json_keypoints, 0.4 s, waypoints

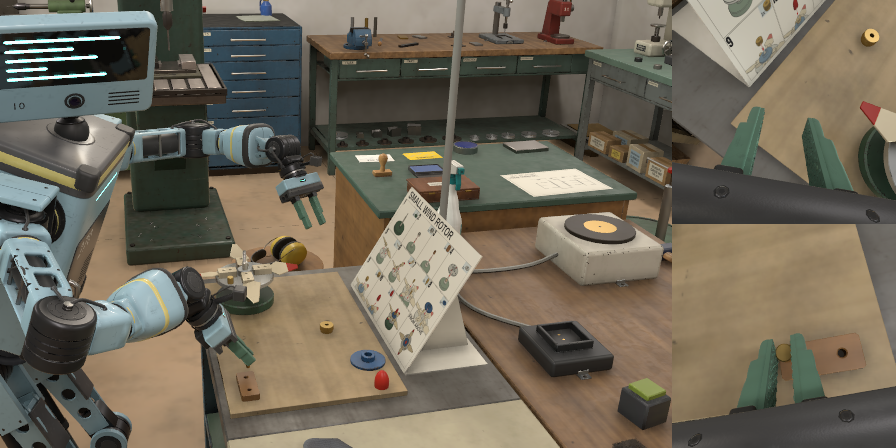R 470 -237 71, 58 16 -80, 26 -96 0, 13. L 597 247 167, 41 -48 -77, -76 -64 0, 35. Base. Camera 610 -1607 933, 2 92 -38, 100 -1 3
{"right": {"points": [400.2, -256.2, 166.2, 465.7, -221.0, 70.5, 474.4, -253.2, 70.5]}, "left": {"points": [548.5, 304.7, 259.7, 576.4, 228.9, 166.8, 618.5, 264.4, 166.9]}, "base": [0.0, 0.0, 0.000]}

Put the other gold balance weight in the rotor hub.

{"right": {"points": [435.5, -177.1, 233.0, 484.7, -123.4, 137.0, 497.7, -139.2, 137.1]}, "left": {"points": [548.8, 304.9, 259.3, 576.7, 229.1, 166.4, 618.8, 264.6, 166.4]}}
